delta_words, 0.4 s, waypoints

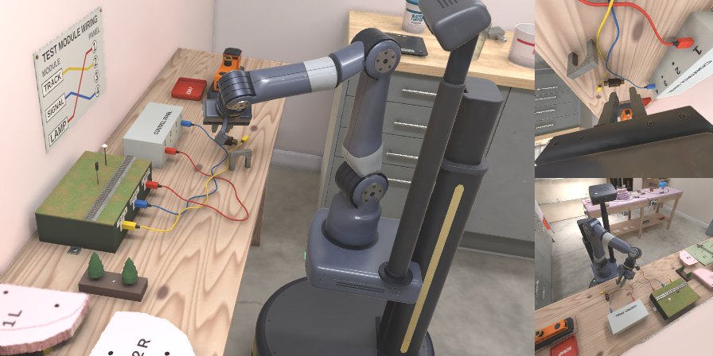R -53 668 1252, -16 76 63, -98 -3 -20, 22. Base. Camera 771, 5 54 84, 100 -10 0

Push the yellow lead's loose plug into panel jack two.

R right 39 down 7 away 69 tipnear 2 cw 25 tipright 2 B500500500
